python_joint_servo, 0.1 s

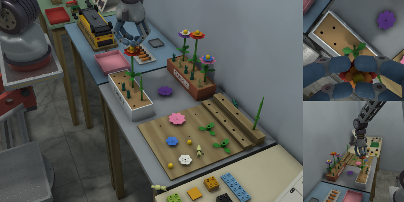R joints 37 11 123 0 46 8, 614 -252 231, 0 1 -100, 70 -71 -1, 3, tips 18 -10 131, 18 9 131, -18 9 131, -18 -9 131. Torso joints 408. Base. Camera 282 -1105 734, 33 69 -64, 90 -43 0
arm.servo_j([0.654, 0.192, 2.150, 0.008, 0.806, 0.132])
arm.gripper.move(0.003)
arm.move_thumb(0.018, -0.010, 0.131)
arm.move_index(0.018, 0.009, 0.131)
arm.move_middle(-0.018, 0.009, 0.131)
arm.move_ring(-0.018, -0.009, 0.131)
torso.move(0.408)
base.move(0.000, 0.000, 0.000)

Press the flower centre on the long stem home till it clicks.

arm.servo_j([0.654, 0.194, 2.149, 0.008, 0.805, 0.132])
arm.gripper.move(0.000)
arm.move_thumb(0.018, -0.006, 0.131)
arm.move_index(0.018, 0.005, 0.131)
arm.move_middle(-0.018, 0.005, 0.131)
arm.move_ring(-0.018, -0.004, 0.131)
